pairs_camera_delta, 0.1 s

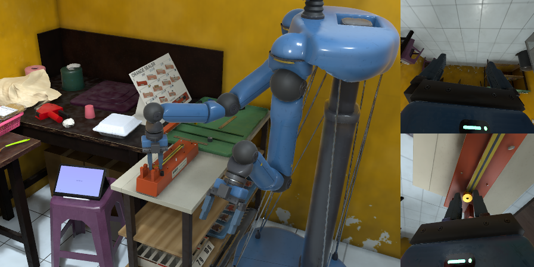R -173 124 1622, -2 89 45, 98 -6 16, 28. L 52 265 1245, -37 93 -3, 78 29 -55, 94. Base. Camera 932, 2 -89 -45

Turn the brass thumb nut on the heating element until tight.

R: position x=+1 y=+0 z=+0 rotation rx=+0.3 ry=-24.3 rz=-11.7 | L: position x=+0 y=+0 z=+0 | base forward=+0 left=+0 turn_left=+0.0
